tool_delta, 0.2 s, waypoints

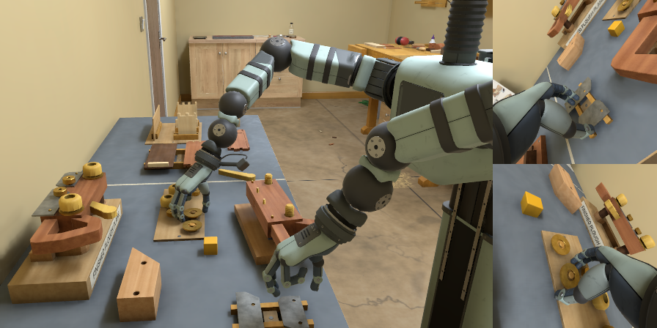R -126 479 889, -1 100 -1, -78 -2 -63, 54, tips 12 6 104, 20 72 105, 5 72 105, -8 34 55. L 80 435 561, 1 100 0, 100 -1 10, 50, tips 13 -8 105, 20 -71 105, 5 -71 105, -9 -34 56. Base. Camera 1357, 0 37 93, 100 0 0

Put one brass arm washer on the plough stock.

R500499504502499499501t500501500i500500500m501505501r500500499 L501499502500500500500t500500500i500499500m500500500r500500500
